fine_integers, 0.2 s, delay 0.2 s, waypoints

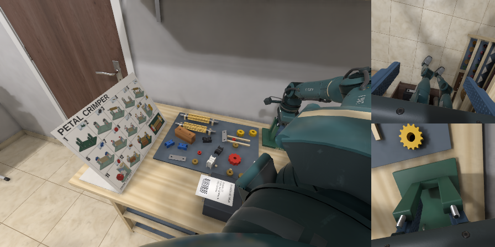R 224 -747 57, 1 0 -100, 50 -87 1, 39. L 358 328 300, 1 0 -100, 49 -87 0, 110. Base. Head -42 41. Camera 90 -58 586, 56 -50 -66, -67 -74 0
22369,-74732,5667,30321,8060,82,3893,35812,32766,29982,30398,7926,89,11000,0,0,0,-7332,7153

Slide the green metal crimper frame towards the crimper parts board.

22383,-75015,6067,30362,7963,187,3895,36011,32939,29887,30436,7733,9,11000,12,9,9,-7300,7143
